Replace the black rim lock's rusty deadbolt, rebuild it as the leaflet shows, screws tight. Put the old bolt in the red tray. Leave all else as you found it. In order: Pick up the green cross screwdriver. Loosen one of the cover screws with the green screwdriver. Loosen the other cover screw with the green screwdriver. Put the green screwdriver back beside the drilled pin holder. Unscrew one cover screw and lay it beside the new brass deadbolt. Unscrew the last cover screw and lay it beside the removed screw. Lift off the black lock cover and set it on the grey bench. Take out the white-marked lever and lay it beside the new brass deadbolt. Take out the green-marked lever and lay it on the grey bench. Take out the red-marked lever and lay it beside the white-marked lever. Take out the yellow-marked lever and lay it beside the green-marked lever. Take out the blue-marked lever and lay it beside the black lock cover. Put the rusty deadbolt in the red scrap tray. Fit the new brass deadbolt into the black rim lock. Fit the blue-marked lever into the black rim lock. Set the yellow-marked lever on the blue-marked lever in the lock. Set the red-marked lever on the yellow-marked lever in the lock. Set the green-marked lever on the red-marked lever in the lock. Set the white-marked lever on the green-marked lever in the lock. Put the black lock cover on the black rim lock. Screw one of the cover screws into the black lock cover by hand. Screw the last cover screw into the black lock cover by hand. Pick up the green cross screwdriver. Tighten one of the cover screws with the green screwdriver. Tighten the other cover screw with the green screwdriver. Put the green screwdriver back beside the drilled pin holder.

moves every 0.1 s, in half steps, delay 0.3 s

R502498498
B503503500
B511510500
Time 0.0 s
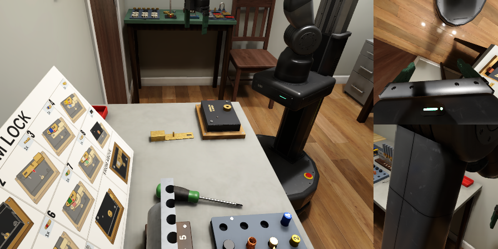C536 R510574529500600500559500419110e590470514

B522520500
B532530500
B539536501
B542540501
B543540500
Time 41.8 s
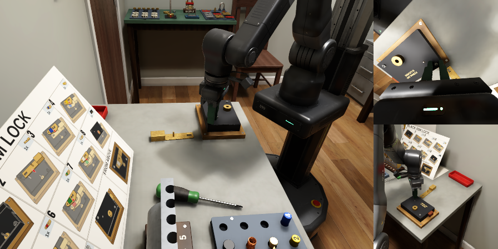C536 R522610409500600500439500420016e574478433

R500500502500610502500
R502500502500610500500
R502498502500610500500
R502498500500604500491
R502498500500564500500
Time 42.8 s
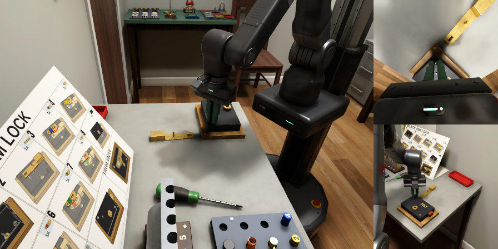C536 R522610409500600501419500558008e574478432

R502500500500450500500
R502500500498406500500
R502500500498386500500
R502500500500382500500
R504500501500380500500
R504500501500380500500
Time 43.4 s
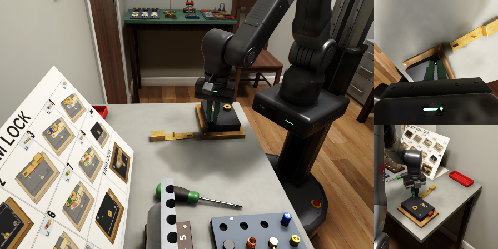C536 R522610409500600500400500503008e574478433

R504500501500382500500
R504500501500382498500
R504500501500382498500
R504500501500382498500
R504500501500380500500
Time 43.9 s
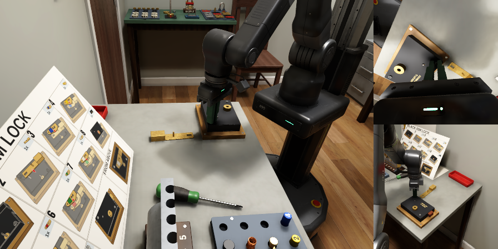C536 R522610409499600500454500411008e574478433

R504500501500380500500
R504500503500382498500
R504500503500382498500
R504500503500382500500
R504500503500382500500
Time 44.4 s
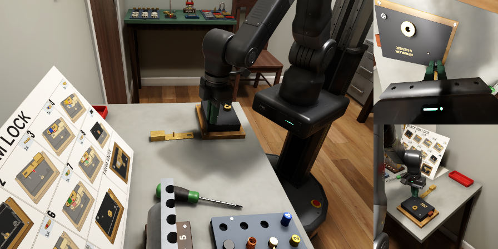C536 R522610408500600500560500420008e574478433

R504500503500382498500
R504500503502382498500
R504500503500382500500
R504500503500380500500
R504500503500380500500
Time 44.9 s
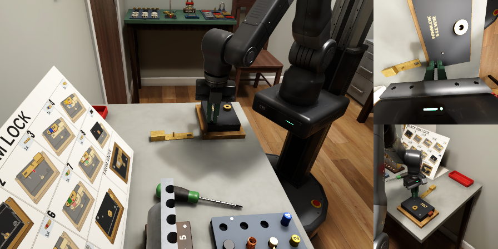C536 R522610408500600500598500519008e574478433

R504500503500382500500
R504500503500382500500
R504500503500382500500
R504500503500382500500
R504500503500388500508
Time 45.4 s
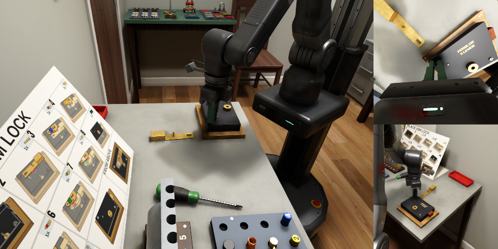C536 R522610409500600500526500597008e574478433

R504500503502428500500
R504500503502472498500
R500500500500492498500
hold
hold
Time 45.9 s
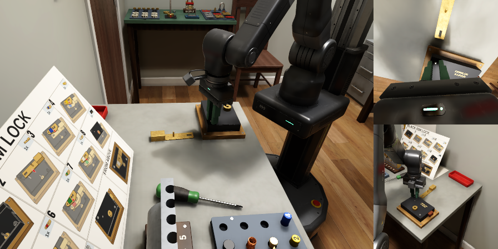C536 R522610409500600501451499587016e574478433

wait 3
R502498500500546502500
R502498500500594502500
R502498502500610500500
R502498502500610500500
R502498500500610500500
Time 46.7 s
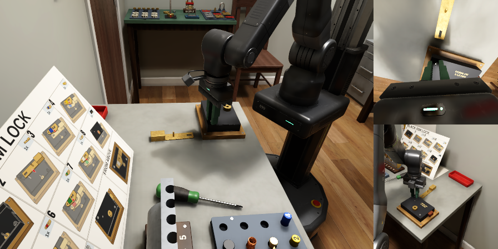C536 R522610409500600500472500596016e574478433

R502498500500610500500
R502500502500610500500
R502500502500612500500
R500498500500612500500
R500498500500610500500
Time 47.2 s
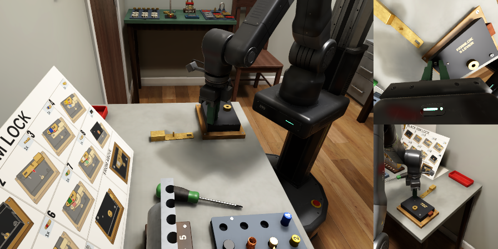C536 R522610409500600500569500573016e574478433

R502498500500610500500
R502500502500610500500
R502500502500610500500
R502500500500610500500
R502498500500610500500
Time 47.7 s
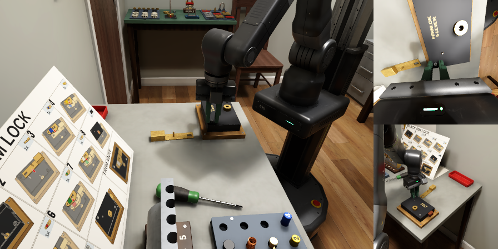C536 R522610409500600499597500477016e574478433

R502498500500612500500
R500498502500612500500
R500498502500610500500
R502500500500610500500
R502500500500610500500
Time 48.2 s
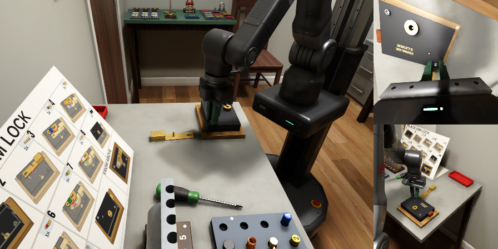C536 R522610409500600500528500404016e574478433

R502498502500610500500
R502498502500610500500
R502498500500610500500
R502500500500612500500
R502500500500612500500
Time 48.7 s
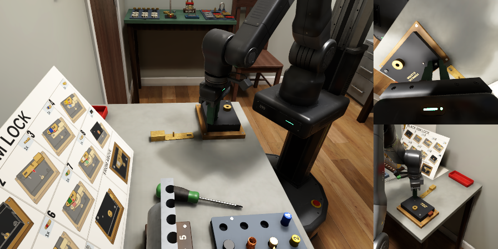C536 R522610409500600500432500427016e574478433

R502500502500610500500
R500500502500610502500
R502500500500602502491
R502498500500564500500
R502498500500524500500
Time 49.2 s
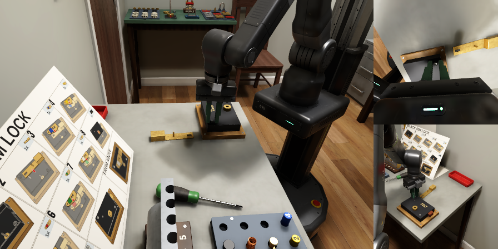C536 R522610409500600500403500523016e574478433

hold
hold
hold
R502500500500490500497
R502500500500448500500
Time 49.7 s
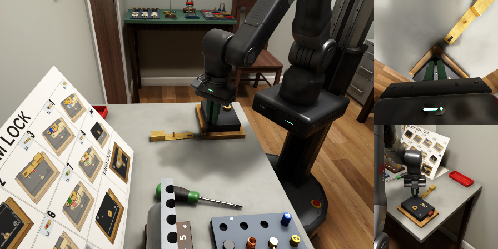C536 R522610409500600500419500559008e574478433

R502500500500404500500
R502500500500386500500
R502500500500382498500
R504500501500380498500
R504500501500380500500
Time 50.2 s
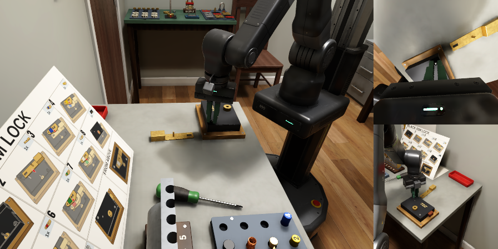C536 R522610409499600500400499504008e574478433

R504500501500382500500
R504500501500382498500
R504500501500382498500
R504500501500382498500
R504500501500382500500
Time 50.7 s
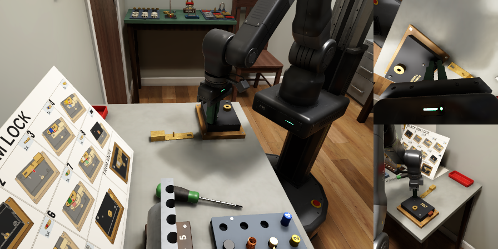C536 R522610409499600500454500411008e574478433

R504500501500380500500
R504500501500380498500
R504500503500382498500
R504500503500382498500
R504500503500382500500
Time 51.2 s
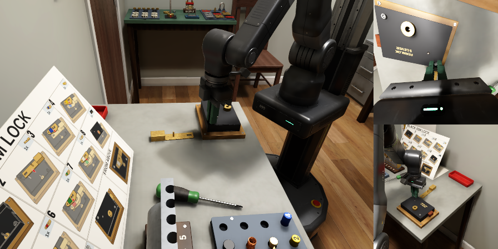C536 R522610408499600500560500420008e574478433

R504500503500382500500
R504500503500382500500
R504500503500382498500
R504500503500380500500
R504500503500380500500
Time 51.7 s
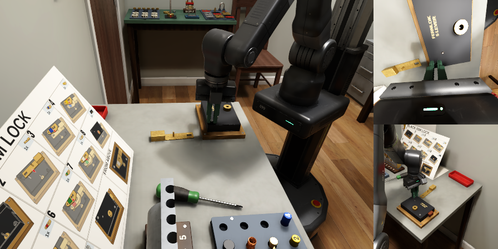C536 R522610408500600499598500518008e574478433

R504500503500382500500
R504500503500382500500
R502500502500382500500
R502500502500382500500
R502500502500388500508
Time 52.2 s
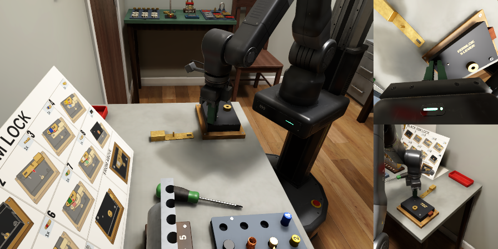C536 R522610408500600500526500597008e574478433

R502500502500428500500
R502500502500470500500
hold
R502500500
hold
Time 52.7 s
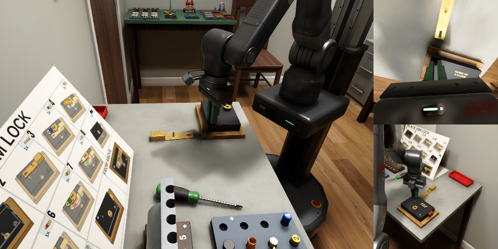C536 R522610409500600500450500587013e574478433

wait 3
R502498502500546500500
R502498502500592500500
R502498500500610500500
R502498500500610500500
R500498500502610500500
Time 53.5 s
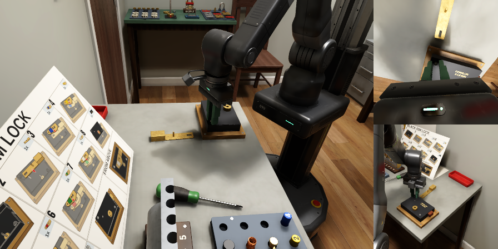C536 R522610409500600500472500596016e574478433

R500498502502610500500
R502500500500610500500
R502500500500612500500
R502498502500612500500
R502498502500610502500
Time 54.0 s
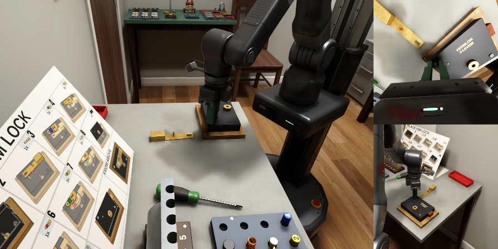C536 R522610409500600500569500573016e574478433

R502498500500610500500
R502500500500610500500
R500500502500610500500
R502498502500610500500
R502498500500612500500
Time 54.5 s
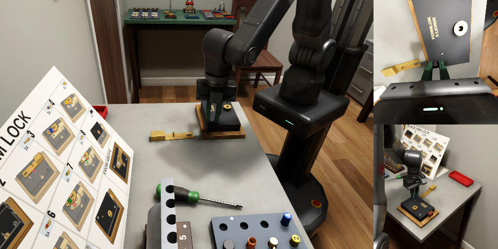C536 R522610409500600500597500477016e574478433

R502498500500612500500
R500500500500610500500
R500500500500610500500
R502498502500610500500
R502498502500610500500
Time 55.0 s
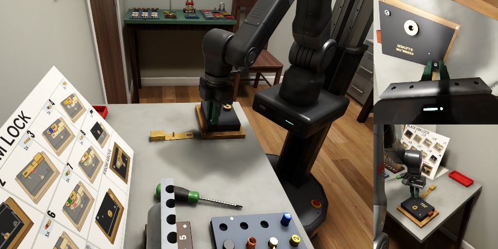C536 R522610409500600500528500404016e574478433

R502498502500610500500
R502500500500610500500
R502500500500610500500
R502498500500612500500
R502498502500612502500
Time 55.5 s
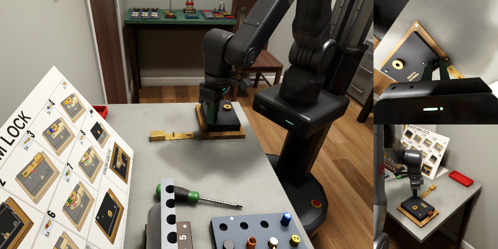C536 R522610409500600500432500427016e574478433

R502500502500610502500
R502500500500610500500
R500500500500602500490
R500500500500564500500
hold
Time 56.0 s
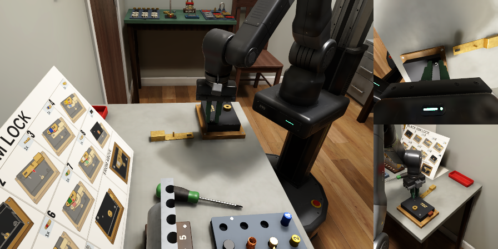C536 R522610409500600500403500523016e574478433

R502498502500504500500
R502498500500492500500
R502498500500450500500
R502498500500406500497
R502498500500384500500
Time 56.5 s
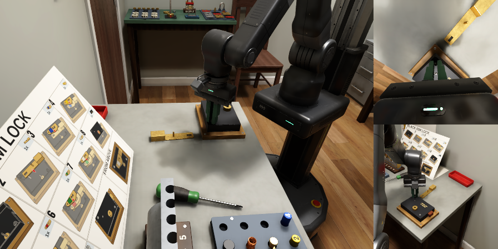C536 R522610409500600500419500558008e574478433

R504498501500380500500
R504498501500382500500
R504498501498382500500
R504498501498382500500
R504498501500382498500
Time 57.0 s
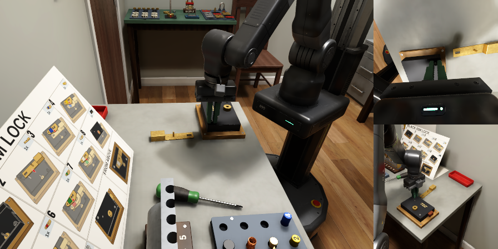C536 R522610409500600501405500470008e574478432

R504498501500382498500
R504498501500380500500
R504498501500380500500
R504498501500382500500
R504498503500382498500
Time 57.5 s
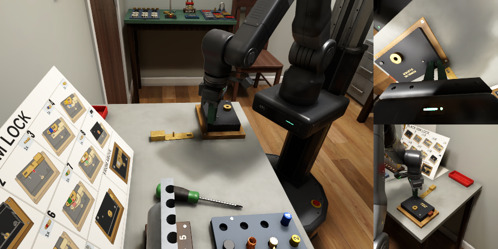C536 R522610409500600500485500401008e574478433

R504498503500382498500
R504498503500382500500
R504498503500382500500
R504498503500382500500
R504498503500382500500
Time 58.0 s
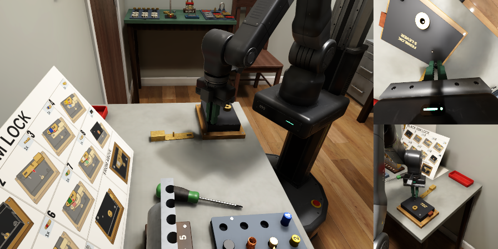C536 R522610408500600499583500444008e574478433

R504500503502380500500
R504500503502380500500
R504500503500382498500
R504500503500382498500
R502500502500382500500
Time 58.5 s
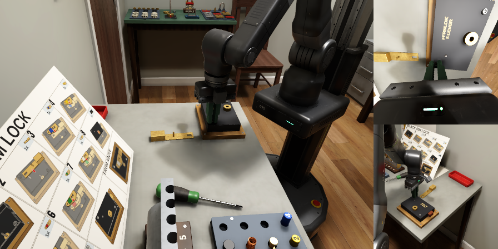C536 R522610408500600500586500550008e574478433

R502500502500382500500
R502500502500382500500
R502500500500390500500
R502500500500430500500
hold
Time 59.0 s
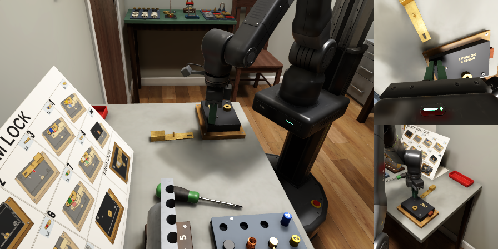C536 R522610409500600500493500600008e574478433

hold
hold
R502484502
R502468502500502500500
R500460502500514500500
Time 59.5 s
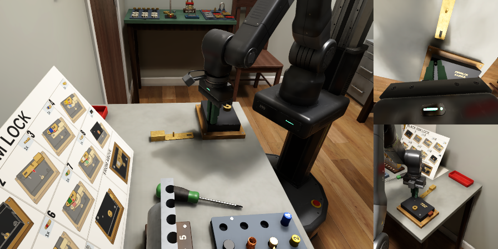C536 R522610409500600500453500588008e574478433

R495464503500532500500
R489478506500556500500
R482492509500578500500
R480500513500594500500
R478500512500602500500
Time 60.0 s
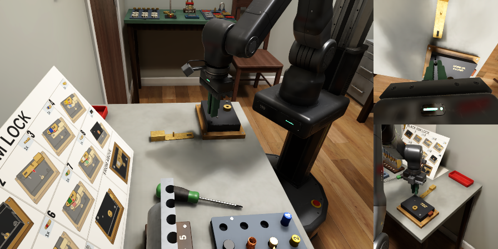C536 R521602409500600500469500595008e577476437

R478498512500608500500
R478498512502610502500
R478500512502608500500
R478500512500608500500
R476498512500608502500
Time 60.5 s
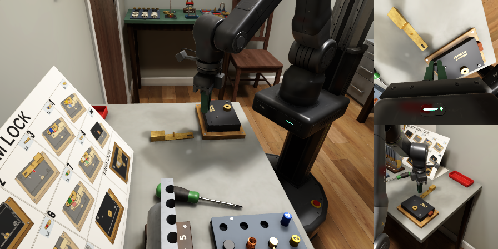C536 R515602412501600500558500582008e574477437

R478498511500608502500
R480500511500604500500
R482504511500594500500
R486512510500572500500
R491520507500550500500
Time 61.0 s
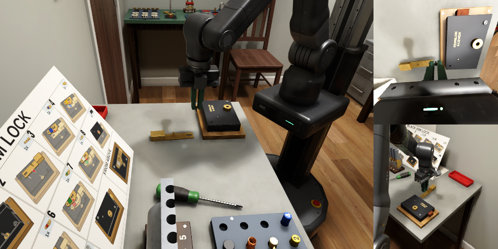C536 R508602415500600500600500494008e570478438

R495524503500530500500
R498524502500518500500
R500526502500512500500
R500530502500508500500
R500534502500506500500
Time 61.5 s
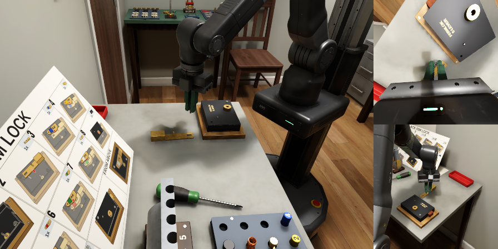C536 R505607417500600500583500445008e565481436

R502534502500504502500
R502534500
R502530500
R502518500
R502504500500500500500
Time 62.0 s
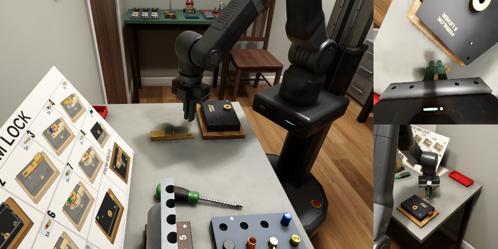C536 R505616417500600500579500439008e560485433

R502500500
hold
R500500500500500500510
hold
hold
hold
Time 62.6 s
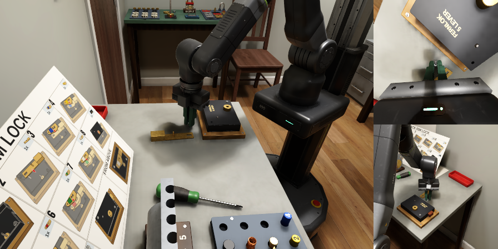C536 R505619417500600500579500439008e558487432

R502494502
R502482502
R502466500
R504446501500504500500
R506436503500508500500
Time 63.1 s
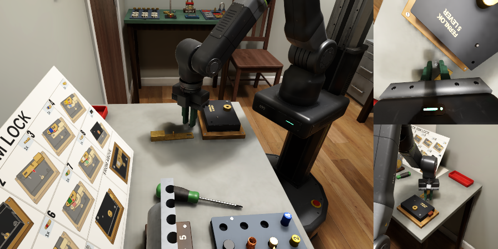C536 R505618417500600500579500439018e559486433

R507436505500516500500
R509444506500524500500
R514456511500540500500
R522466516500558500500
R531478521500580500500
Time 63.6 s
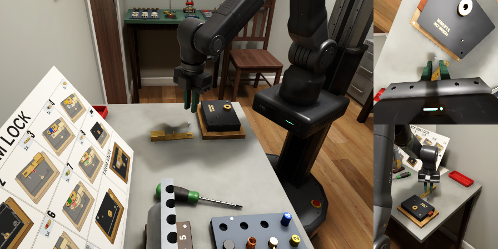C536 R506603418500600500572500430018e568479439

R536490524500596500500
R540498525500606500500
R540500527500608500500
R540500527500608500500
R538500527500608500500
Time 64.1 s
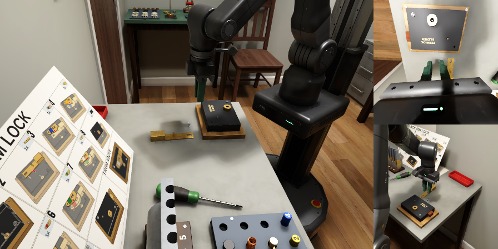C536 R514598423500600500502500400018e577474444

R538498527500608500500
R540498527500608500500
R540498527500608500500
R538500525500608500500
R538500525500608500500
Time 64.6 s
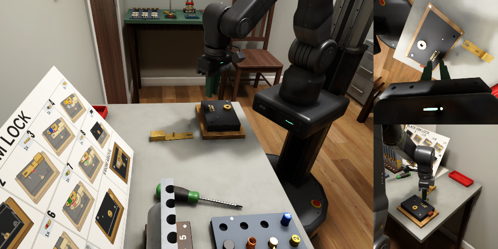C536 R524598431500600500416500446018e584471449

R538498527500606500500
R536500526500598500500
R533504522500588500500
R524518514500566500500
R515532509500542500500
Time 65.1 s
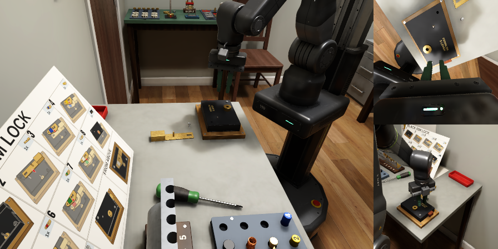C536 R535598438500600500409500541018e591468454

R507538505500522500500
R504532503500508500500
R502518502
R502506500
hold
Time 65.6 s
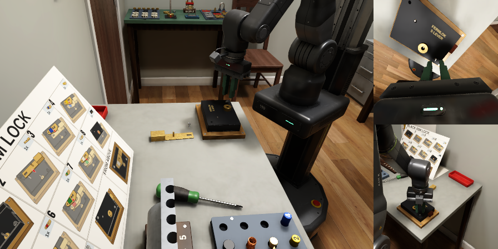C536 R538606440500600500430500571018e587469451

hold
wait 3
R498500500
hold
hold
hold
